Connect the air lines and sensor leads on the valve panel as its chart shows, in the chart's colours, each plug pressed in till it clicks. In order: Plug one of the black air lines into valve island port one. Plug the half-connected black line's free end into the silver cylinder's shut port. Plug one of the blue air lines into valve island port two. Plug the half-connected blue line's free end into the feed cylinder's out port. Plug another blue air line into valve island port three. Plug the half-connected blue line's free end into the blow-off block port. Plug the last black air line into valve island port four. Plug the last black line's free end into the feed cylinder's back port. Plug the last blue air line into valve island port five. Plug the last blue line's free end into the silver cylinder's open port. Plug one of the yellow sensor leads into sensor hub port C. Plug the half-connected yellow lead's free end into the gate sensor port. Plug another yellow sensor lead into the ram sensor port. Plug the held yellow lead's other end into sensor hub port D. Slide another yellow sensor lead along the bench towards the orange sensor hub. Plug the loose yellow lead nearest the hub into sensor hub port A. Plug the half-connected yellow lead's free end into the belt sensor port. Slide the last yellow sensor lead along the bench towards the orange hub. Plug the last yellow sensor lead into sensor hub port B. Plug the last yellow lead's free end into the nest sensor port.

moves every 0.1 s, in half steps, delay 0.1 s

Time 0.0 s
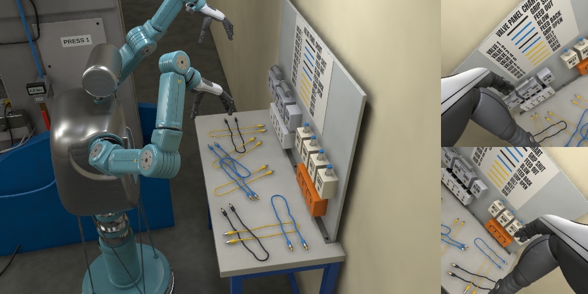C537 R486683537500600500596500528096t515488623i521606624m504606625e451689483 L488663634500600500404500472096t515512623i521394624m504394625e417666638

hold
Lm500502500
Li498500500m500519499
Li496500500m500544485
Li495500500m501554462
Lm502539457
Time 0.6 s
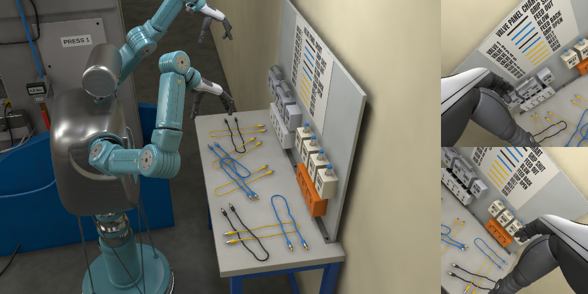C537 R486683537500600500596500528096t515488623i521606624m504606625e451689483 L488663634500600500404500472085t515512623i518395624m504429616e417666638

Li498500500m502516470
Lm501504488
Lm500501494
Lm500500496
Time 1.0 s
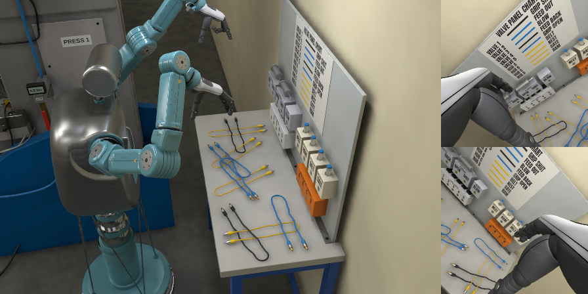C537 R486683537500600500596500528096t515488623i521606624m504606625e451689483 L489663634500600500404500472072t515512623i516395624m506456578e417666638

Rm500498500 Lm500500497
Ri498500500m500481499
Ri496500500m500456485
Ri495500500m501446462
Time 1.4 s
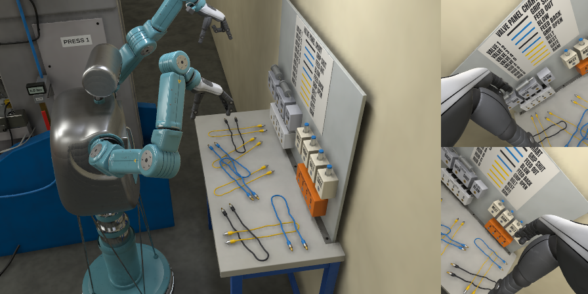C537 R486683537500600500596500528096t515488623i520606624m504593625e451689483 L489663634500600500404500472072t515512623i515394624m506456575e417666638

Rm502461457
Ri498500500m502484470
Rm501496488
Rm500499494
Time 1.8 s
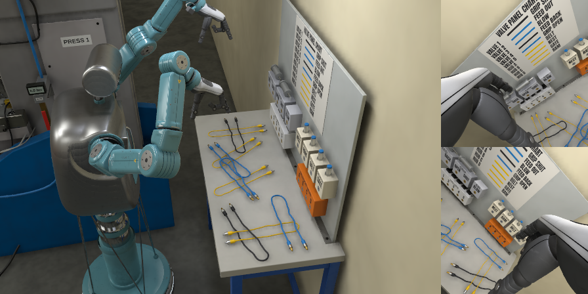C537 R486683537500600500596500528072t515488623i516605624m506544580e451689483 L489663634500600500404500472072t515512623i515394624m506456575e417666638

Rm500500496
Rm500500497 B503501501
B512505504
B524510508
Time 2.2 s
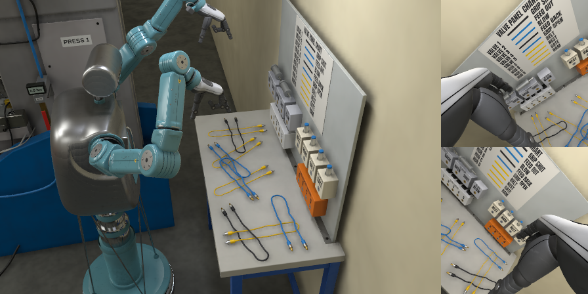C537 R487683537501600500596499528072t515488623i515605624m506544575e452689483 L489663634500600500404500472072t515512623i515394624m506456575e417666638

B536514511
B545518514
B552521517
B556523519
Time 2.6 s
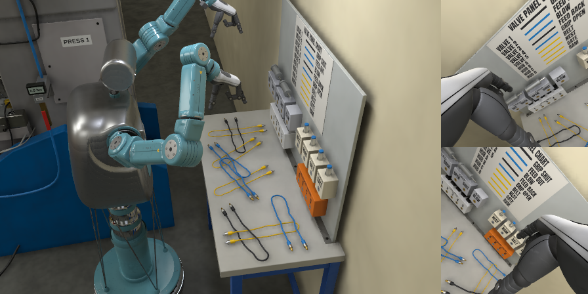C537 R503683553500600500595500532072t515488623i515606624m506544575e467689496 L501663650500600500405500468072t515512623i515394624m506456575e427666649

B558524519
B558523519
B555522518
B549520516
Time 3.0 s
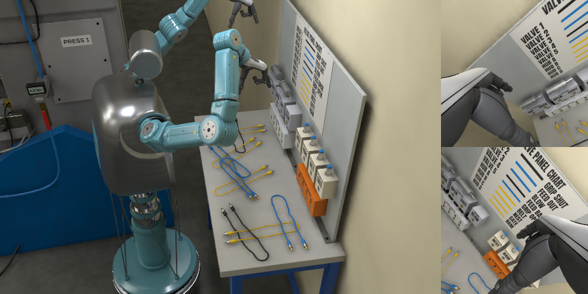C537 R526683579500600500593500537072t515488623i515606624m506544575e493689519 L518663676500600500407500463072t515512623i515394624m506456575e444666670

B541517513
B531512510
B520508507
B509503503
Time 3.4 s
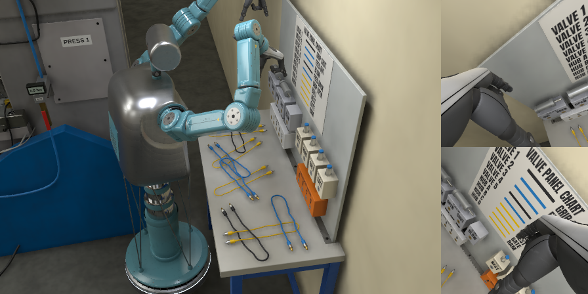C537 R540683596500600500591500541072t515488623i515606624m506544575e511689537 L529663693500600500409500459072t515512623i515394624m506456575e456666685

hold
hold
hold
hold
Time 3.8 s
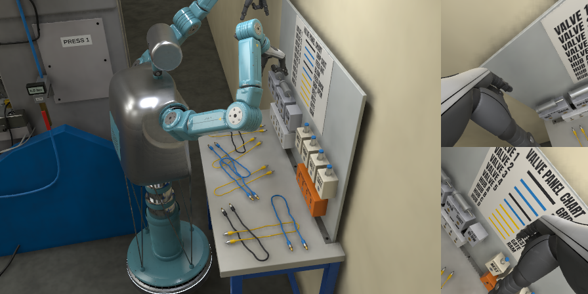C537 R540683596500600500591500541072t515488623i515606624m506544575e513689539 L529663693500600500409500459072t515512623i515394624m506456575e457666687

hold
hold
hold
R498506506500496498500t500505501i500496501 L498496504500504496500t500495501i500504501e508516552
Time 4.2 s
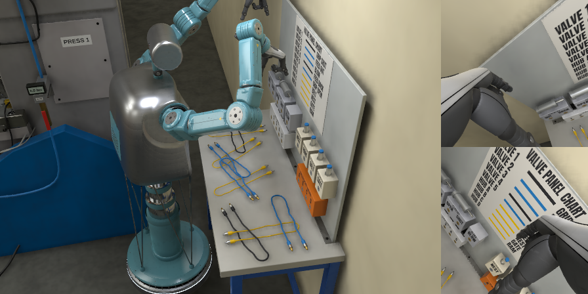C537 R540683597500600500591500541072t515488623i515606624m506544575e513689539 L529663693500600500409500459072t515512623i515394624m506456575e457666687

R496514512498490496500t500510501i500490501 L494514508502508498500t500490502i500510502e512530595
R495518516498488496500t500512501i500488501e496506490 L490534510504512502500t500488501i500512501e510536598
R495518514498488496500t500511499i500487495e494504488 L488534508504512502500t500489499i500513495e505532574
R493522514498486496500t500511494i500487488e493504486 L486530507504516498500t500490494i500511491e499530570
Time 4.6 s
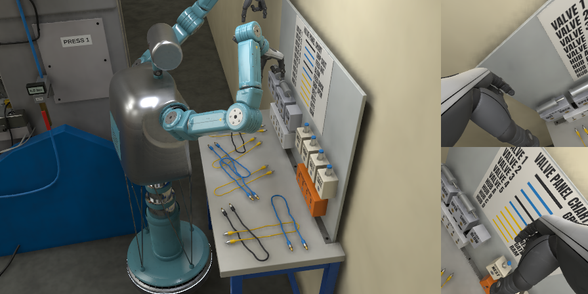C537 R540686599503600499588498547054t515499624i516593625m506544575e513690538 L528666695501600502407502465054t515501625i516407625m506456575e459671701

R489536526498478492500t500512486i500487483e493508482 L477546515508524496500t500489488i500511484e489540594
R487548540496468490500t501511484i501490488e497516482 L471566525510532496500t501489484i501511487e476548611
R486554546494464488500t501509488i501490494 L465574529512536496500t501490487i501510492e464548609
R486556544494462488500t501511494i501490499 L465574525512538496500t501488493i501510498e452542596
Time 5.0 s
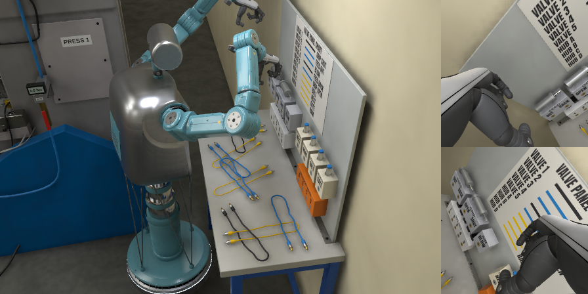C537 R538694605509600498578494562030t516515610i516576608m506544575e511692534 L523677699505599509402507482031t517486611i516424609m506456575e457679720

R485556539496462488500t501510498i501495500 L465574523512538498500t500490498i500505500e449546586
R485556539496462488500i500495500 L465574523512538498500i500505500
R484556541496464488500t499499500i500499499 L465574525512538496500t499501500i500501499
R484556543496464488500t499500499i501494498m500500498 L465574527512538496500t500499499i501506498m500500498
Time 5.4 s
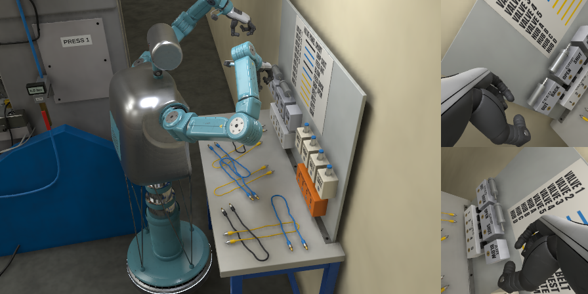C537 R535706614520598498558490581015t517525606i517568608m506544575e513698533 L516692704511598516401510510016t517475607i517431608m506456575e448689738

R484556541496464488500t500499500i500499500m500500499 L467572527512536496500t500501500i500502500m500500499
R484556541496464488500t501503500 L467572525510536496500t501497500
R486556542494462488500t500502500i500499500m500500501 L467572525510538496500t501496499i501503499
R486556542494462488500t500508498i501492497m500500498 L465572527512538496500t501500500i500500501m500500501
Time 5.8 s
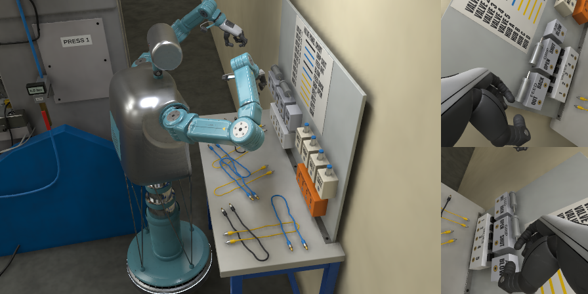C537 R532717623529596501534489593014t517525606i517566607m506544573e515703534 L509707709520596521408511537014t517474606i517434607m506456573e438703750

R484556541496464488500t500502500i500500501m500500501 L465574527512536496500t500499500i500501500
R484556541496464488500 L465574525512536496500i499499501
R484556541496462488500 L465572525512536496500
R486558542494462488500i500502500 L467572527512536494500i500499500
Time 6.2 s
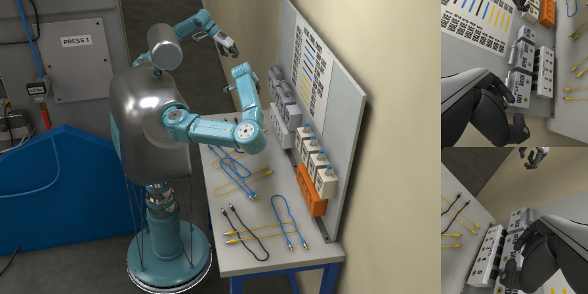C537 R529729632536593506507491599011t517528606i518565608m506543574e518708536 L502722715529593523421510561012t517473606i517435608m506457574e425715757

R487558540495464486500 L467574527514538495500
R487556540497464486500 L465574527514538497500
R485556539496464488500 L465574527512536496500
R487554540496464488500 L467570527512536496500
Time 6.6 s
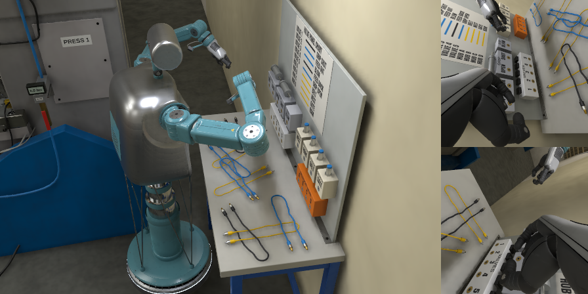C537 R527741640543589513480495598012t517528606i518566608m506544574e522713541 L496738720539589523440505580012t517473606i517434608m506456574e409723760

R489548536496468490500 L471564523512532496500
R491540528496474492500 L477550519510526496500
R495522516 L488528512
R498506506500496498500 L496508504
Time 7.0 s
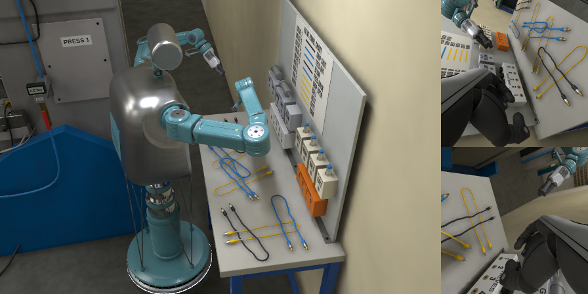C537 R525750647545587520460500591012t517528606i518566608m506544574e524718546 L490749725546586521458500591012t517473606i517434608m506456574e397726760

hold
R500500498
L500500500500502500500
hold
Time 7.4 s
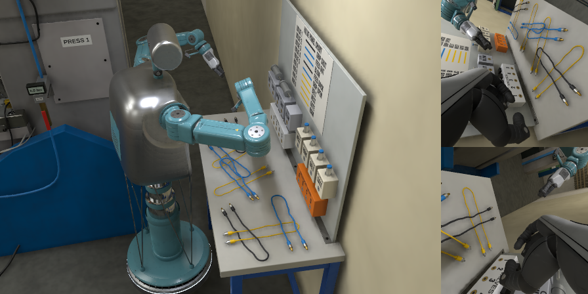C537 R525750648546587520459500591012t517528606i518566608m506544574e525719547 L490750725546586521459500591012t517473606i517434608m506456574e396726760

hold
R499494476 L506530488
R500486452 L513564474500498500500
R499480430 L517588465500490500500
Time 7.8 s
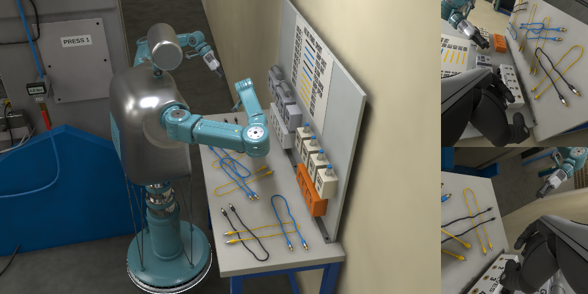C537 R524749645546587520459500591012t517528606i518566608m506544574e524719545 L491754723546586520459500591012t517473606i517434608m506456574e396726760

R499478422 L517594463502480500500
R499480426 L513580468504464498500
R498482440 L509558474504448496500
R497490466 L507540480504438496500
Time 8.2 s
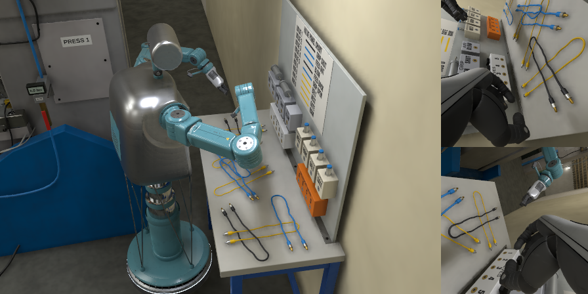C537 R524745630546586521459500591012t517528606i518566608m506544574e516718531 L494771717541586530443499582012t517473606i517434608m506456574e400733759

R500496488 L507534484504436494500
R502500500 L508532488504436494500
L508532488504434496500e581564473
L509532486506434496500
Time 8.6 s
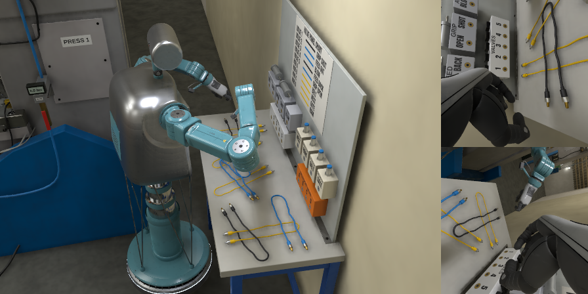C537 R524744627546587520459500591012t517528606i518566608m506544574e513718527 L495779714526584548413499549012t517473606i517434608m506456574e410744757

L509534486506436498500
L507536486506436500500
L506536488508438500500
L504530488506450500500e564538446
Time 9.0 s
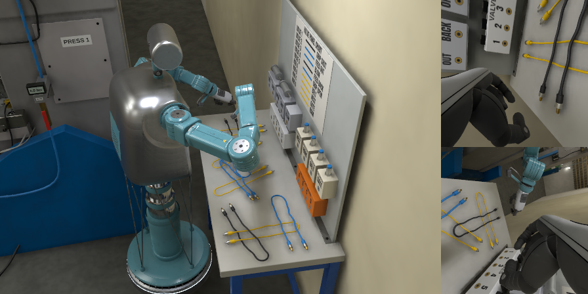C537 R524744627546587520459500591012t517528606i518566608m506544574e513718527 L496786712503582557400500505012t517473606i517434608m506456574e428757747

L504526490504464500500e551502472
L504524490502474502500e564442500
Re498492498 L504524494504476502500e578402509
L502532502504476500500e566412500
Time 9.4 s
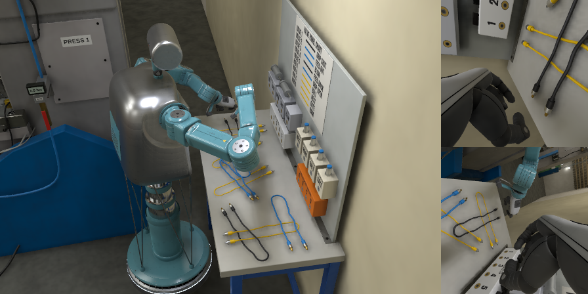C537 R524744627546587520459500591012t517528606i518566608m506544574e513718527 L496792710488581558402500480012t517473606i517434608m506456574e441757741

L500554504502482500500e534464491
L498560500e510506490
L498538498
L500512500
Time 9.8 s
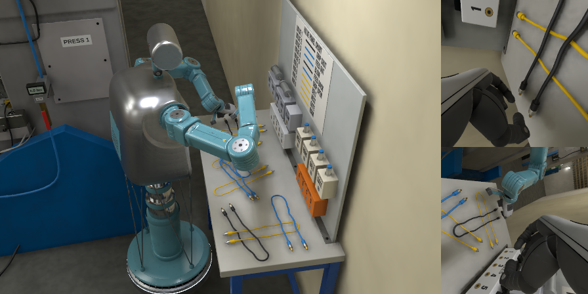C537 R524744627546587520459500591012t517528606i518566608m506544574e512717526 L496802710482579558405500470012t517473606i517434608m506456574e450748739

hold
hold
L500520500496500500500
L498538498494502498500
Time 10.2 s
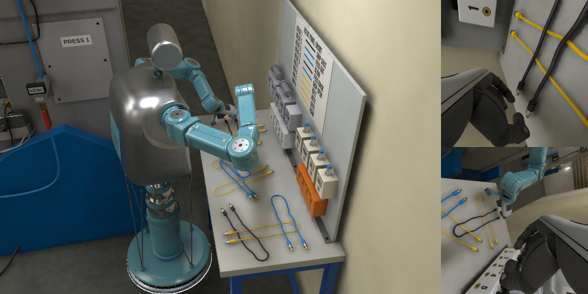C537 R524744627546587520459500591012t517528606i518566608m506544574e512717526 L496802710482580558405500470012t517473606i517434608m506456574e450748739

L498544498
L500536500
L500522500
L500506500498500500500
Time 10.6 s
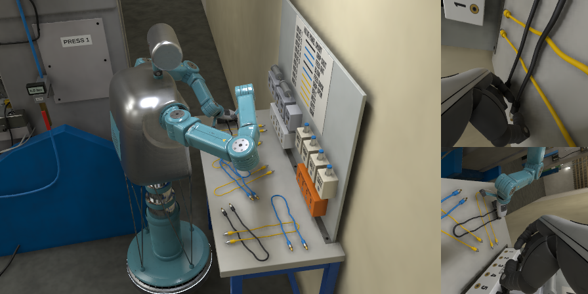C537 R524744627546587520459500591012t517528606i518566608m506544574e512717526 L496810710483581556404500471012t517473606i517434608m506456574e448752739

hold
Lt500497500i500503500
Lt500495500i500505500
hold
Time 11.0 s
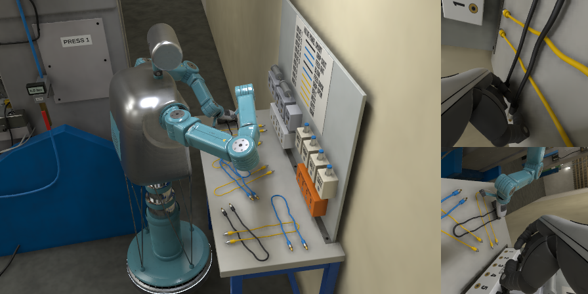C537 R524744627546587520459500591012t517528606i518566608m506544574e512717526 L496811710483582555404500471010t517471606i518435608m506456574e448753739

Li501505500
Li501505500
Lt501498500i501505500
Li499500500
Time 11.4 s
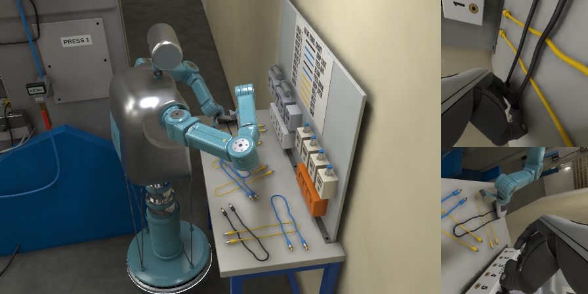C537 R524744627546587520459500591012t517528606i518566608m506544574e512717526 L496811710483582555404500471004t517468606i519441608m506456574e448752739

Lt501495497i501505497m500500499
Lt501489493i502511493m500500497
Lt501489494i502512493
L500498500t501494497i502508496m500500497
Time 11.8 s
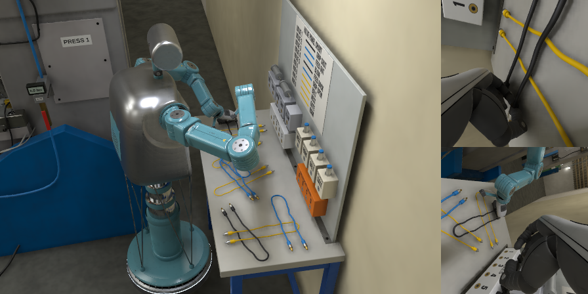C537 R524744627546587520459500591012t517528606i518566608m506544574e512717526 L496811710483582555404500471002t518466605i518442607m506456572e447753739

L500478496t500495498i501507497m500500497
L502454492m500500497
L504440492m500500497e514472503
L504444492t501493497i502509496m500500497e516472501
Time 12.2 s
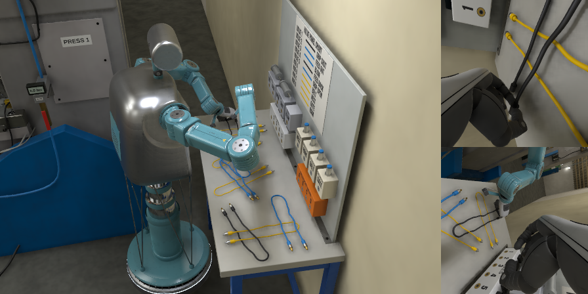C537 R524744627546587520459500591012t517528606i518566608m506544574e512717526 L496805709483582555404500471002t518466605i518442608m506456569e448751739

L502464494
Lm500500497
hold
hold
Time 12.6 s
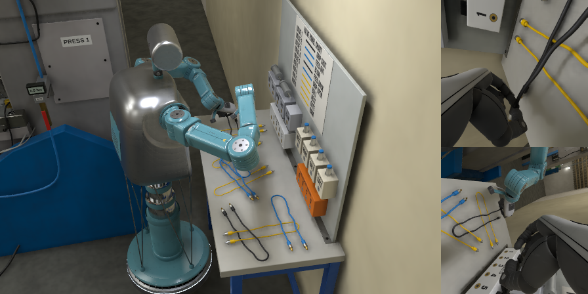C537 R524744627546587520459500591012t517528606i518566608m506544574e512717526 L496798708483582555404500471002t518466606i519442608m506456565e450747740

R532502489500500502500 L503472484t500493497m500499498e520482491
R565506480498500504500 L507442466e549438482
R579508475498500504500 L512418450t500492496i501509494e569394471
R573506477498500504500 L512408446500502500500t501490495i501511493e568376460
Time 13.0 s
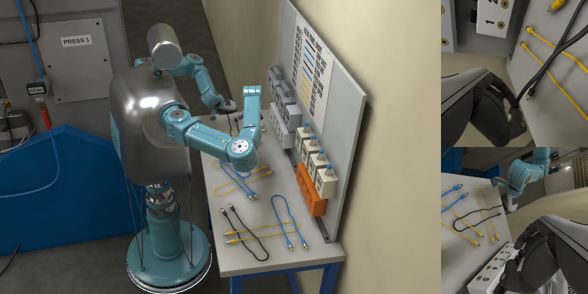C537 R532745624544588520459500591012t517528606i518566608m506544574e512718526 L497791703484582555404500471002t517466606i519442608m506455563e455742738

R547504486 L512406442500508502500t501488494i502513492e554378456
L514408436498516502500t502486493i503514491e538380453
L517414431498526502500t502487494e524378453
L519420427496536502500t502490496i502512493e510384454
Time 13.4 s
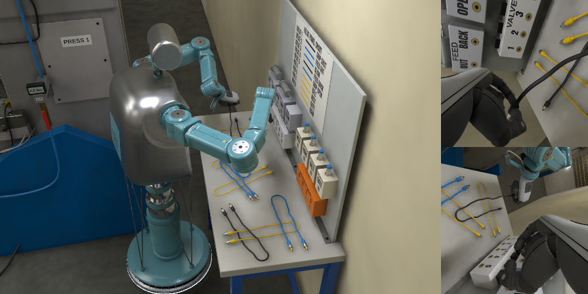C537 R540746622543588519459500591012t517528606i518566608m506544574e512719526 L500772691488582556402500479001t517465605i519443608m506455563e466717729

L521424423496548502500t502494497i501508495m500499499e497412468
L523428419494556502500t502491496i502510494e490442488
L523432419492560502500t501489495i502512492e488462496
L525432419492562500500t501488494i502513491m500500501e486468501
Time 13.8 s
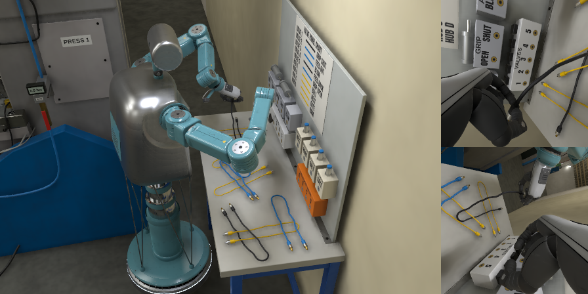C537 R540745622543588519459500591012t517528606i518566608m506544574e512719526 L505756674507583555401498515002t518466606i520443608m506454562e467698722

L525432419494562500500t502486493i499514490
L525430423494562502500t504485492i497514490
L520422435494564502500t504484492i501516489
L514414448492564502500
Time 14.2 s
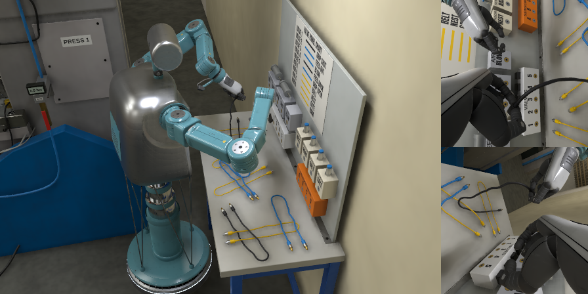C537 R540746622543588519459500591012t517528606i518566608m506544574e512719526 L511742657528586544417499556001t517465605i519443608m506454563e464692722

L509406460494560504500
L507400468496556504500
L507396468496548504500
L507394468496536502500e497474484
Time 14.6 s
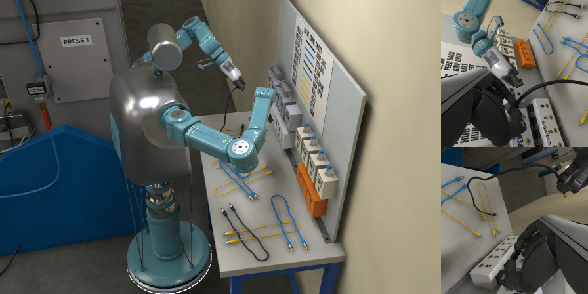C537 R540746622543588519459500591012t517528606i518566608m506544574e512719526 L513722648541588526447499585001t517465605i518443608m506454563e461690725

L507394466498520502500
L505394466500508500500
L505394466
L507396472
